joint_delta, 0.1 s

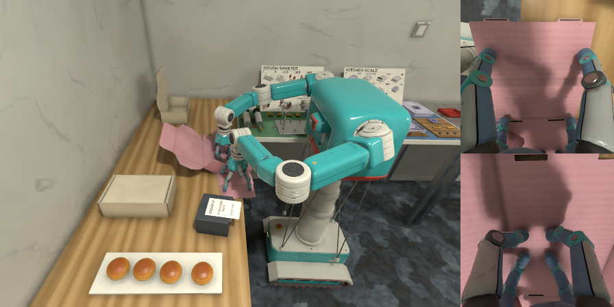R joints 81 15 -66 58 76 -89 -86, 539 -24 15, 0 0 -100, -80 60 0, 35, tips 0 -24 123, 24 0 123, 0 24 123, -25 0 123. L joints 74 46 -70 98 80 -86 -60, 478 167 23, 4 0 -100, 59 81 2, 126, tips 0 72 123, 72 0 123, 0 -75 122, -75 0 122. Torso joints 370. Base. Camera 500 903 692, 1 -81 -59, -100 -3 3

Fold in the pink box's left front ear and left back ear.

R492495493492495508497506t500500500i500500501m500505502r499500500 L499502501498502499495500t500501500i500500500m500502501r501500500 B500500500
